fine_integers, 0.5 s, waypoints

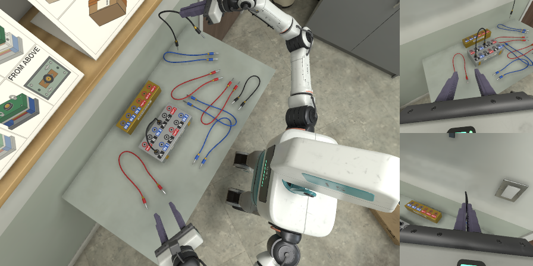R 585 -525 379, 87 -1 -50, -2 -100 0, 4. L 467 211 317, 54 -46 -71, -64 -77 0, 50. Base. Camera 372 87 1085, 6 -22 -97, -97 -23 0
58473,-52510,37943,27157,-256,15666,413,46697,21065,31672,25193,-9147,10466,5003,0,0,0

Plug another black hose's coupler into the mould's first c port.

54549,-42951,41196,27979,2968,16191,0,46658,19898,31006,24875,-9593,10482,5603,-1,2,3
